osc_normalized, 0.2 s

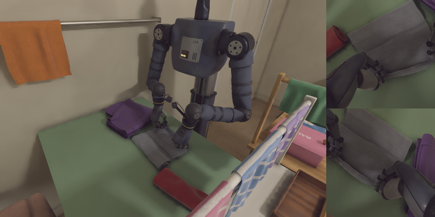R 292 -11 837, -46 28 -84, 85 -13 -51, 0, tips 17 40 123, 22 55 125, 3 55 125, -12 50 121, -28 52 109. L 333 138 837, -53 -13 -84, -85 13 51, 0, tips 16 -42 123, 22 -57 126, 5 -56 125, -13 -50 122, -28 -52 109. Base. Camera 905 490 1441, -65 -55 -53, -66 75 3

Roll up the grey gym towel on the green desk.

[-0.010, 0.000, 0.006, 0.000, 0.000, 0.000, 1.00, -0.013, -0.151, 0.063, 0.000, 0.099, 0.026, 0.003, 0.064, 0.019, 0.000, 0.054, -0.003, 0.006, 0.038, 0.000, -0.008, -0.001, 0.004, -0.008, -0.011, 0.000, 1.00, -0.014, 0.157, 0.063, 0.009, -0.088, 0.026, -0.002, -0.065, 0.014, 0.000, -0.046, 0.000, 0.006, -0.032, 0.000, 0.000, 0.000, 0.000]
